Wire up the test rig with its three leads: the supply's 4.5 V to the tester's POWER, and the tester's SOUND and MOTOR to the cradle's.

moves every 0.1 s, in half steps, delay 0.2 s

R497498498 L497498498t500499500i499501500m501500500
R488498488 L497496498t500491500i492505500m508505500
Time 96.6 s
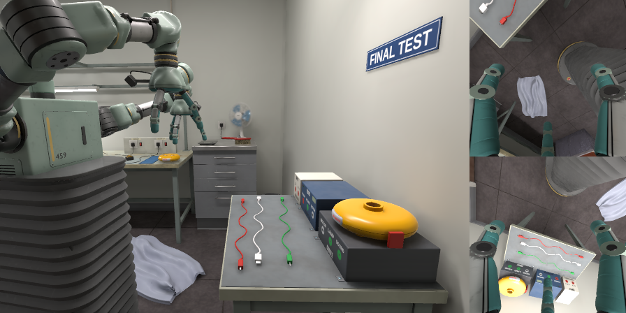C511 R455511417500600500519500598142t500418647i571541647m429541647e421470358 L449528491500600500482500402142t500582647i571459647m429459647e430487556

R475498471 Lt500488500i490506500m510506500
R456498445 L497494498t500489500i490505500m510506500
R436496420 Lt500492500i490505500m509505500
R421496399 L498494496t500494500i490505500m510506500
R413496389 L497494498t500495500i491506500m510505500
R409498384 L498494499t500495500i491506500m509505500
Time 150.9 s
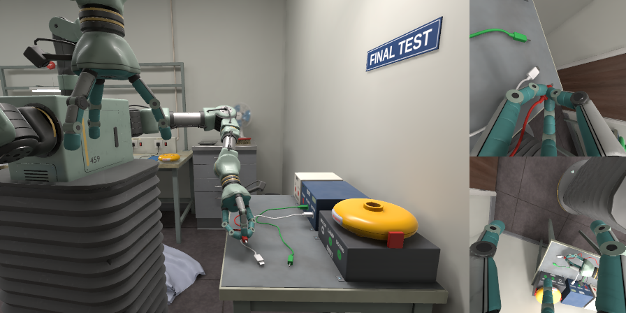C511 R450511349500600500519500598142t500418647i571541647m429541647e414477295 L507581408529558424520418446002t500504644i510497646m487496646e486510513

L545488618498446499500
L548492618498446499500t500486491i472511480m528511481
L549496616498446499500
L552498615498446499500
L553502614498446499500t500484490i474513481m527512482
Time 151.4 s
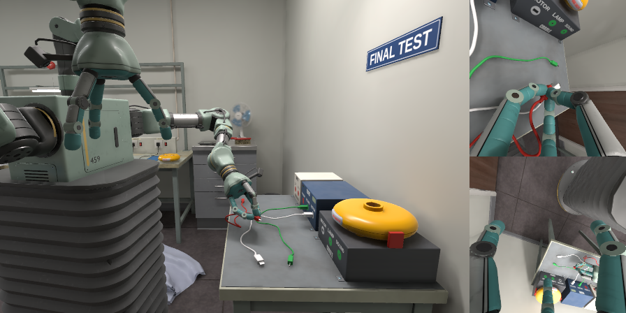C511 R450511349500600500519500598142t500418647i571541647m429541647e414477295 L517578430553557437537418457002t500504644i510496646m487496646e477513529

L556504613499446497500
L559504611499446497500
L560508609499446497500
L565510605499446497500
L570514601499446497500
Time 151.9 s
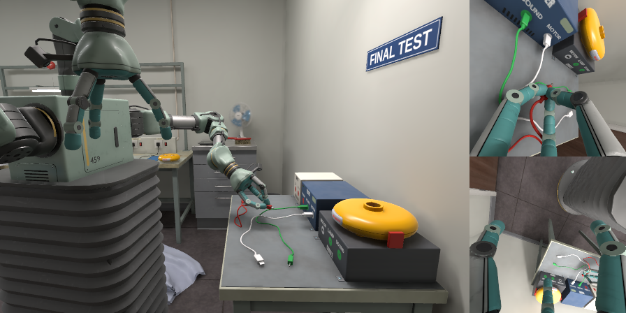C511 R451511349500600500519500598142t500418647i571541647m429541647e414477295 L528579451572556459549417473002t500504644i510497646m487497646e471517538

L576518595499446497500
L581520586499448497500e513516482
L577522570499452497500e523514470
L573518553501458498500
L556514534501468498500
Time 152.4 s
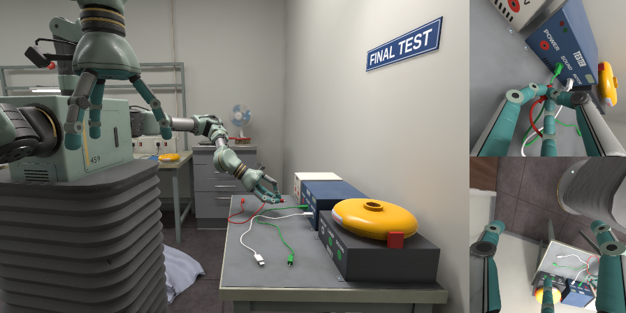C511 R451511349500600500519500598142t500418647i571541647m429541647e414477295 L541583468582555482554416489002t500504644i510497646m487497646e471520537

L541510520501478498500
L524504510
hold
hold
hold
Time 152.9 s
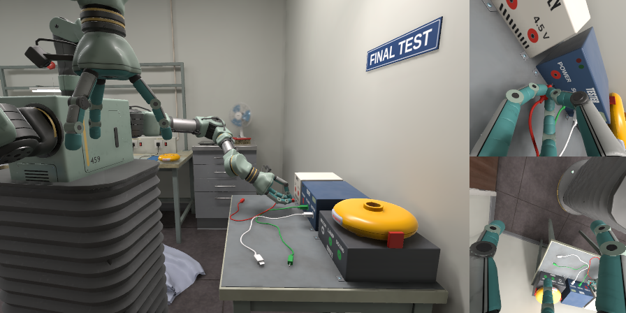C511 R451511349500600500519500598142t500418647i571541647m429541647e414477295 L551586474584554497554416498002t500504644i510497646m487497646e474521533

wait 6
L498498499
hold
hold
hold
L500496500
L502498501499498502500
L505498503
L514498504
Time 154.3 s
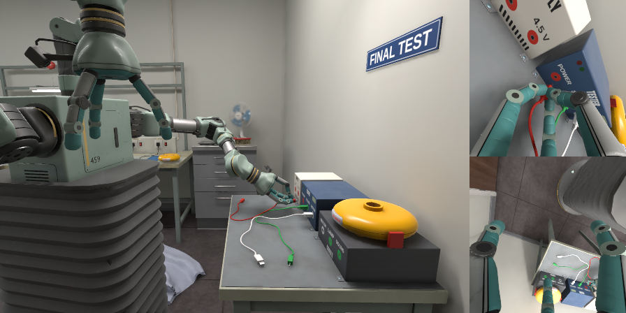C511 R451511349500600500519500598142t500418647i571541647m429541647e414477295 L551586474584554498554416498002t500504644i510497646m487497646e474522532

L522496502
L526496499
L526496499
L522496499
L516498500
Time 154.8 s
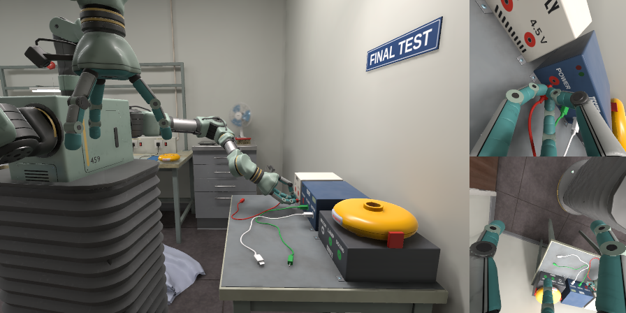C511 R451511349500600500519500598142t500418647i571541647m429541647e414477295 L555586474584555498555416499002t500504644i510497646m487497646e476521531

L510498499
hold
hold
hold
hold
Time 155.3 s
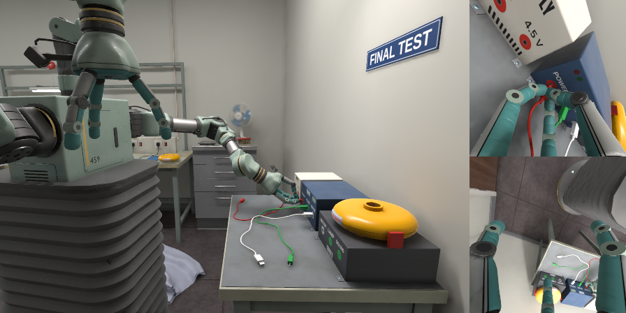C511 R450511349500600500519500598142t500418647i571541647m429541647e414477295 L557586474584555498555416499002t500504644i510496646m487496646e476521530

hold
L506496501
L509496501
L512496500
L513496501
hold
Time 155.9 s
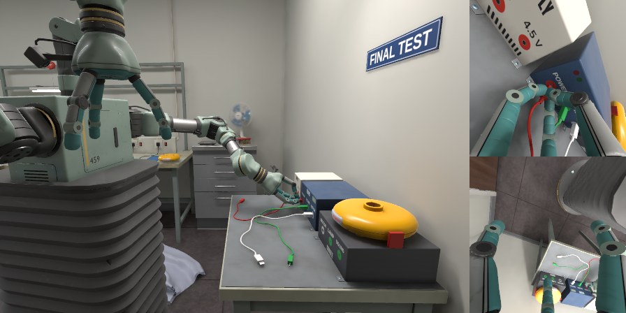C511 R450511349500600500519500598142t500418647i571541647m429541647e414477295 L558586474584555498555416499002t500503644i510496646m487496646e476521530

hold
hold
hold
hold
L506496501
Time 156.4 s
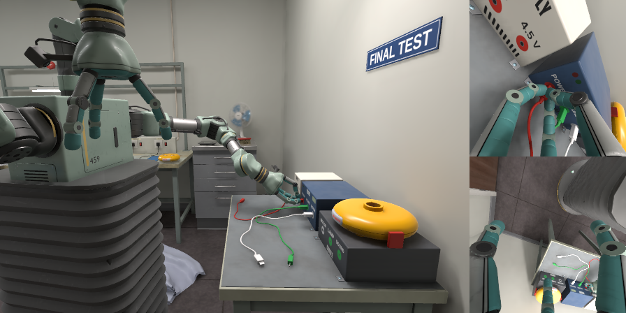C511 R450511349500600500519500598142t500418647i571541647m429541647e414477295 L559585474583555498555416499002t500503644i510496646m487496646e477521529

L511496502
hold
L509496501
L504498500
L502498501
L497498501
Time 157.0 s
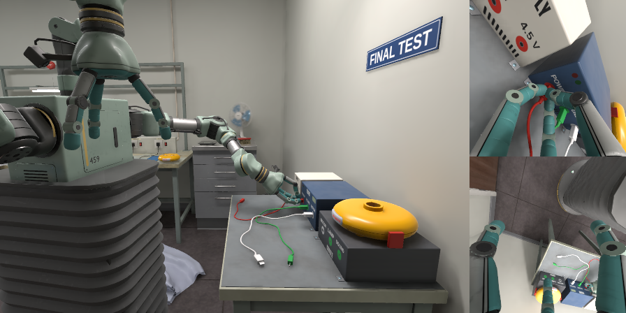C511 R450511349500600500519500598142t500418647i571541647m429541647e414477295 L559585475583555498555417499002t500503644i510496646m487496646e477521529

L495496501
hold
hold
hold
hold
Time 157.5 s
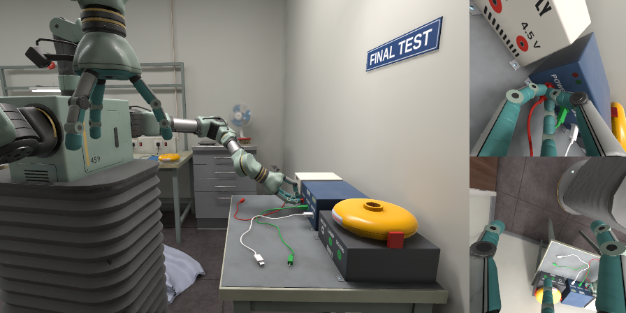C511 R451511349500600500519500598142t500418647i571541647m429541647e414477295 L558585475584555498555416499002t500503644i510496646m487496646e477521530

Lt500493496i486507492m515507492
Lt500501500i499500500m501500500
Lt500501500i501499500m499499500
Lt500502499i502499499m498499499
Lt500503500i502499499m498499499
Lt500509501i504497500m496497500
Lt500509502m497496500
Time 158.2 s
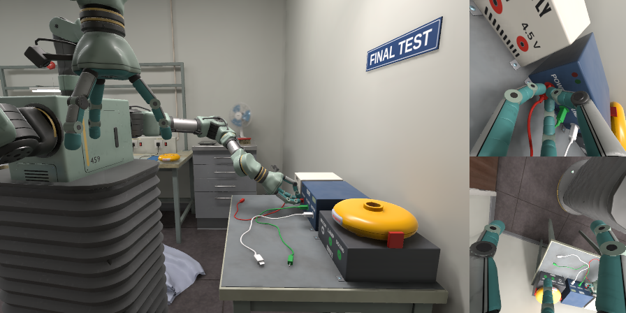C511 R450511349500600500519500598142t500418647i571541647m429541647e414477295 L558585475584555498555416499008t500505644i512495646m484495646e476521530

Lt500508501i502498500m499497500
Lt500504501i500499500m503499500
Lt500503501
L497498501i500499500
L496498500
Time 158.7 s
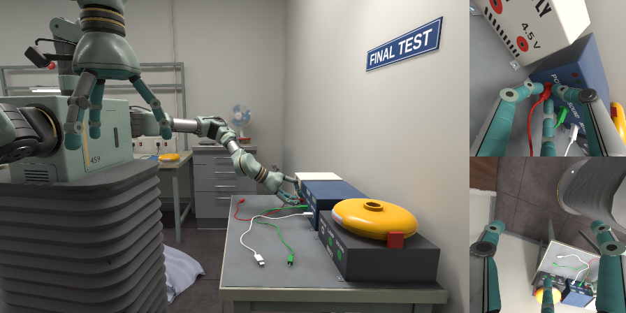C511 R451511349500600500519500598142t500418647i571541647m429541647e414477295 L558585475584555498555416499019t500517646i515492646m484491646e476521530

L490496501
L483490501500498500500
L471484501500492500500t500504500i503498500m497498500
L461476500500484500500
L452470499500472500500
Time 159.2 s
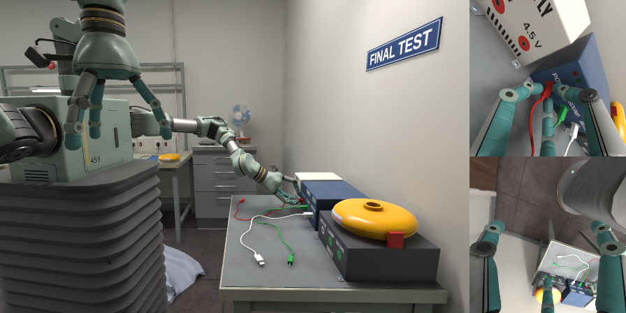C511 R451511349500600500519500598142t500418647i571541647m429541647e414477295 L557585475584555499555416500021t500518647i516491646m484491646e476521530

L445464497501462503500
L440462494501454503500
L436464494501450503500
L435466496502448501500e533498441
L432470496502446501500
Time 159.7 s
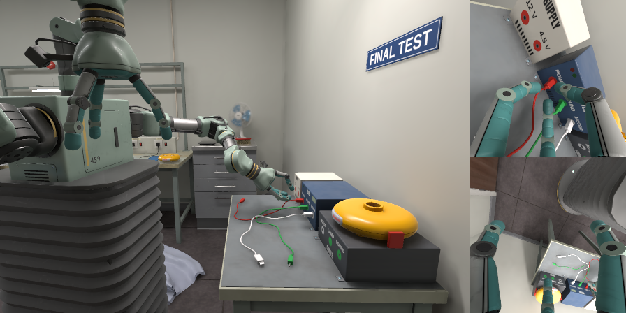C511 R451511349500600500519500598142t500418647i571541647m429541647e414477295 L547579475581556517554417512026t500521647i518489646m481489647e478521527

L432472496500446500500
L430474495500446500500
L429478497499446502500
L430482495499446502500
Re505500503 L431486498499446502500e535428407
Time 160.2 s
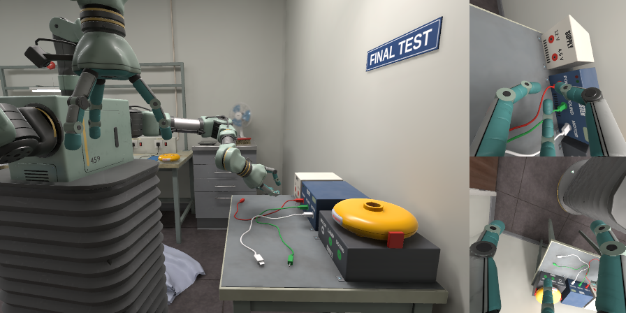C511 R451511349500600500519500598142t500418647i571541647m429541647e414477295 L534575475570557543548418530026t500521647i518489646m481489647e484519516

L429492501502444501500e532416398
L430494507502444501500e525414401
L430500511502442501500e517432410
L432506515500442500500
L435514519498444499500
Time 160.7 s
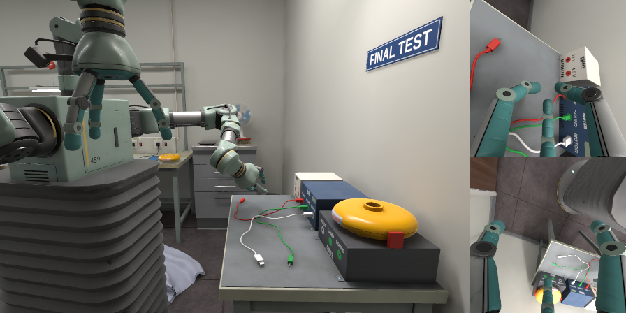C511 R451511349500600500519500598142t500418647i571541647m429541647e414477295 L520574475549557566534418546026t500521647i518489646m481489647e490505499

L440520522497444501500
L447526526497444501500e504504470
L458534531497446501500e504520486
L468540534499448502500e504534498
L477540535499454502500
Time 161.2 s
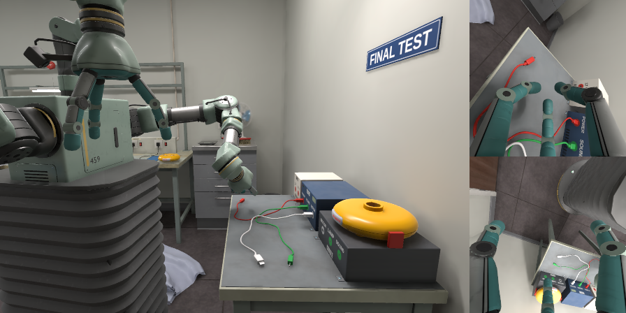C511 R450511349500600500519500598142t500418647i571541647m429541647e414477295 L510578479525558577518419555026t500521647i518489646m481489647e491502490

L483536532499460502500
L489528526498470499500
L493520519
L497512512500490500500
hold
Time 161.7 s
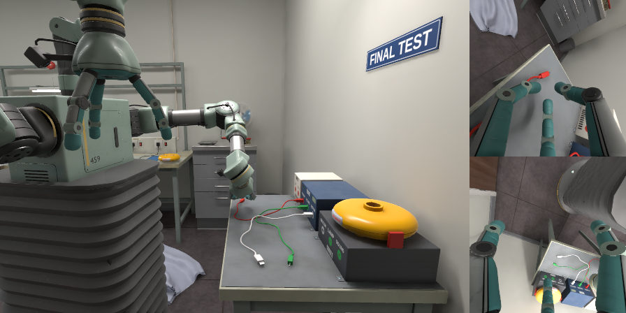C511 R451511349500600500519500598142t500418647i571541647m429541647e414477295 L506585485506559581504419558026t500521647i518489646m481489647e491507491

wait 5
L498498503
hold
hold
hold
hold
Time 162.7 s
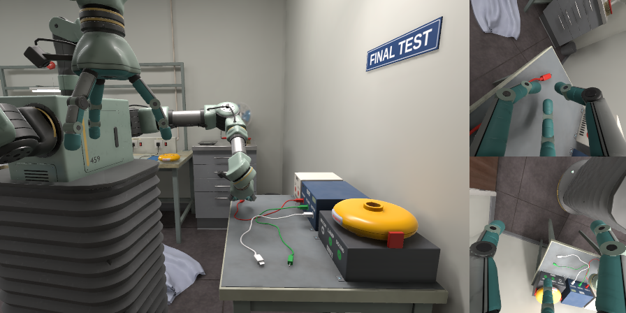C511 R450511349500600500519500598142t500418647i571541647m429541647e414477295 L506586486504558581503419558026t500521647i518489646m481489647e491507492

L496500507498508499500
L493502515498516499500
L490504524500530500500
L485506533500540500500
L483506539500546500500
L484510542500546500500e486526566
